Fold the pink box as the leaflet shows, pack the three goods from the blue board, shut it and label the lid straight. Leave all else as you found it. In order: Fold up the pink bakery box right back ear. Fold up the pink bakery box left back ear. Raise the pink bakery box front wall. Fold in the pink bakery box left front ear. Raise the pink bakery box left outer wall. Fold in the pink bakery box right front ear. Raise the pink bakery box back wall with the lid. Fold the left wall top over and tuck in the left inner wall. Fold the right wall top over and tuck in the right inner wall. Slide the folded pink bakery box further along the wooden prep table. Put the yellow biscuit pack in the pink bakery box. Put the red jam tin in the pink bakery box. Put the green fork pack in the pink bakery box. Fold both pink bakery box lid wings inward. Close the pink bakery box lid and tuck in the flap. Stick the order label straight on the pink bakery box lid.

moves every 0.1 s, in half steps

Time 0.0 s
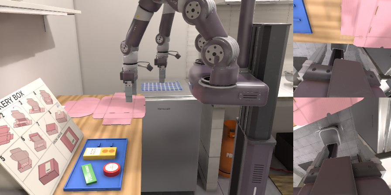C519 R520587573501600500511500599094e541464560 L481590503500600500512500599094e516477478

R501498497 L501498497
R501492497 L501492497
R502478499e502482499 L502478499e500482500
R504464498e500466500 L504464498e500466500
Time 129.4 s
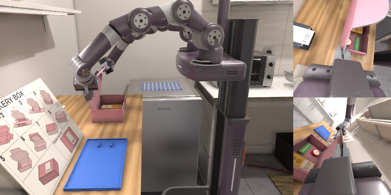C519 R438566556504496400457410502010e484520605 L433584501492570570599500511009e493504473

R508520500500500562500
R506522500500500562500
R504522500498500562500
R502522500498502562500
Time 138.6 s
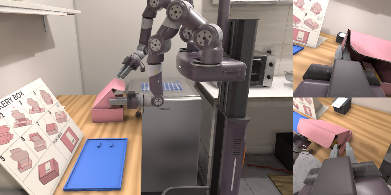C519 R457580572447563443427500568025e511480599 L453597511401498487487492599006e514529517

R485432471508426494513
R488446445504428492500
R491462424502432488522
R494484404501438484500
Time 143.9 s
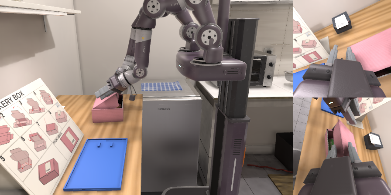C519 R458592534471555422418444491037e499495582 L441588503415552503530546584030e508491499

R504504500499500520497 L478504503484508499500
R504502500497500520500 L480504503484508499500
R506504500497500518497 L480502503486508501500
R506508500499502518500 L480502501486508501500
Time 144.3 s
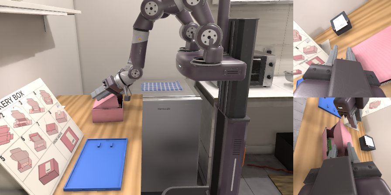C519 R458592534464549421426433492034e501498583 L436589504415552502535555576030e506493500

R510514500499500518500 L480502503484508499500
R516522503497500518500 L480504503484510499500
R520530503498500510508 L480502503486510499500
R520524503500500490500 L480504501484508499500
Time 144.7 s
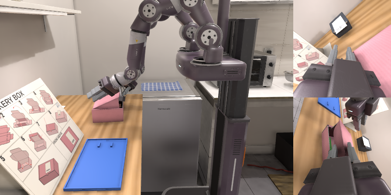C519 R460597534458544420434425493034e501505583 L431590504415553502540563567030e504495500

R518512501503500468513 L480502503484508501500
R516502501506500456500 L480504503484508501500
R514502501506500454504 L480502503486508499500
R514504501506500454500 L482504503486508499500
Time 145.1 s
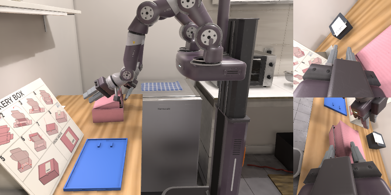C519 R463599535471556422417445491052e499500583 L427591505415553501544570557030e502497501

R514508501506500454504 L478502503486510499500
R514512501504498454500 L480504503484510499500
R512514500504498458500 L480502501484508501500
R508514500503500470500 L480504503484508499500
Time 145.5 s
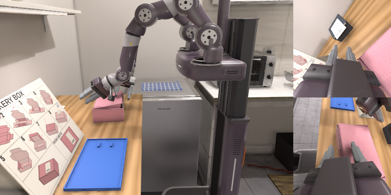C519 R465601535491564424404473489056e494499582 L422592506415553500547576546030e500499501

R504512500503500478500 L480502503486508499500
R504510500503500482500 L480502503486508499500
R504508500503500484500 L480502503486508501500
R504506498503500486500 L480502503484510501500
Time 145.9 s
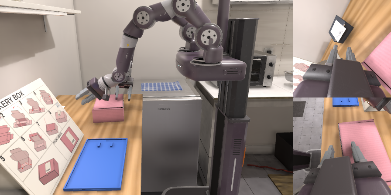C519 R466603535499566425401487489056e491500582 L417593506415553500550580534030e498501502

R502506498502500488500 L480502503484510499500
R502504500500500492500 L482504501486508499500
R500498504 L482502501486508499500
R489468522504500500500 L482502503486508499500
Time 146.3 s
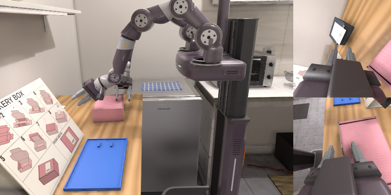C519 R466604535504567426401493489056e490501582 L412595507415553500552583522030e496504502

R474440545512500500491 L482502503486508501500
R455446564520502499500 L488502504488506502500
R439464578528504497492 L488500502490506500500
R429476581532502497500 L488500502492506500500
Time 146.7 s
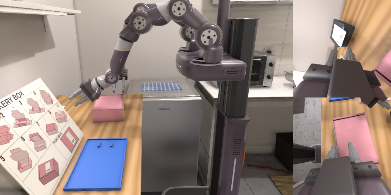C519 R457595547503576435401495490039e491491587 L409595507415553499553584512030e494506502

R425478581534502497494 L488502500492504500500
R433482573532504497500 L490500502492504500500
R443482566528504499497 L492500502492504500500
R454484554522502499500 L492500502492504502500
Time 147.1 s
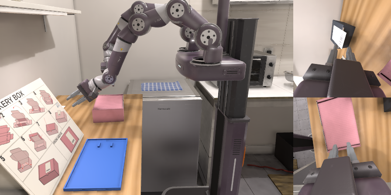C519 R443591563503588452400499492030e489489590 L406596508416553499553584505030e493507502

R466488541518502499500 L492500502492504502500
R483494521 L496500500
hold
L502496498
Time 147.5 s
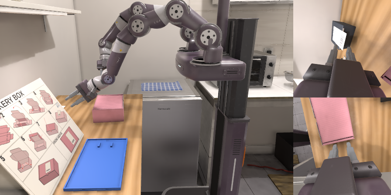C519 R438590568503591459400500493030e487490591 L404596508415553498553585501030e493509503

hold
hold
hold
R500498498
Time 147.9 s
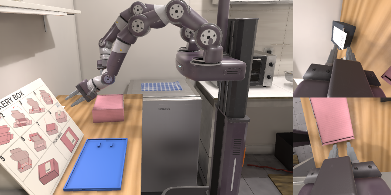C519 R438590568503591459400500493030e487490590 L404596508415553498553585501030e493508503

hold
hold
hold
L480510499
R504498498 L458522500
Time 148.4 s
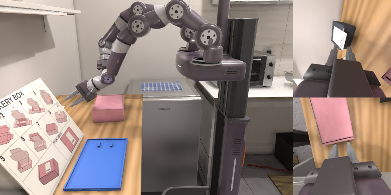C519 R438590568503591459400500493030e487490590 L403597508415553498553585501030e492510503

L454528500
L462524499500502500500
L472516499
L482510499
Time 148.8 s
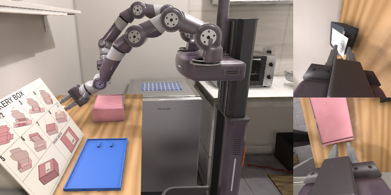C519 R438590568503591459400500493030e487490590 L394602508415553499553585501030e489520502

L492504500
L498500498
hold
L502498498500500500470
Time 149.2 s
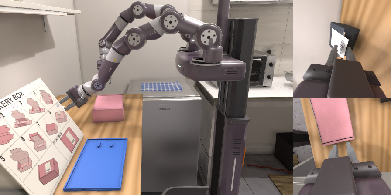C519 R438590568503591459400500493030e487490590 L392603508415553499553585501030e489522502

hold
hold
hold
hold
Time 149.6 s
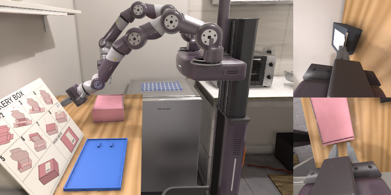C519 R438589568503591459400500493030e487490590 L392601508414551499551586501000e488521502

hold
hold
hold
L510500500500500502500
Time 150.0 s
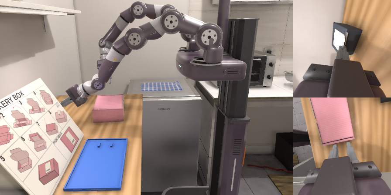C519 R438590568503591459400500493030e487490590 L392601508414551499551586501000e489522502

L512486500500500512500
L512470500499500518500
L510460500499500520500
L514460505499500524500
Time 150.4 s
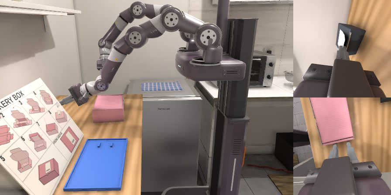C519 R438590568503591459400500493030e487490590 L393597508409540499540592501000e490520502

L524464511499498524500
L549472526499498522500
L576482541499496518500
L592492552499496514500
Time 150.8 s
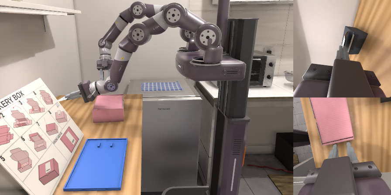C519 R438590568503591459400500493030e487490590 L403591513404526497526596501000e494517507

L598496556500496510500
L598500556500496508500
L598500556500496508500
L596502556500496510500
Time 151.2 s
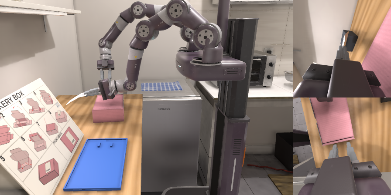C519 R438590568503591459400500493030e487490590 L423591524402521495521598501000e501514518

L598502556500496510500
L598500554500496508500
L596498552500496508500
L586500547500496508500
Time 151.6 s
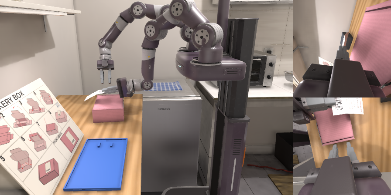C519 R438590568503591459400500493030e487490590 L442591536401515492515599501000e512515531

L574502541500496508500
L561502532500496506500
L547500524
L528500513500498502500
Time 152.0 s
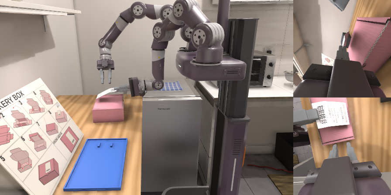C519 R438590568503591459400500493030e487490590 L455591543401511490511599501000e521517540

hold
hold
L502498498
R502500492500500500497 L502500498
